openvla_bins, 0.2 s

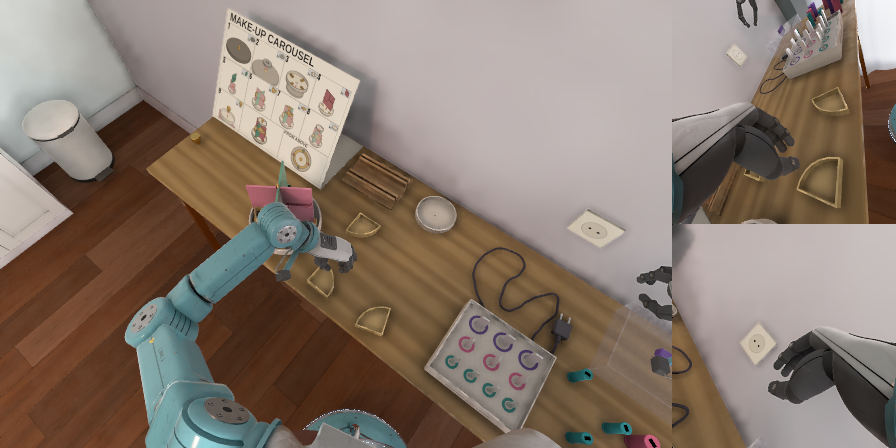R 611 129 745, 7 -3 100, 13 -99 -3, 18, tips 15 30 124, 24 63 126, 6 63 126. L -3 100 889, 0 48 88, -100 7 -5, 17, tips 15 -31 124, 24 -63 125, 7 -63 125. Base. Camera 923, 1 -47 -88

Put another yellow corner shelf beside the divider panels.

128 128 128 128 128 128 48 128 128 128 128 128 128 128 128 128 127 133 137 128 128 128 46 128 128 128 128 128 128 128 128 128 128 128 128
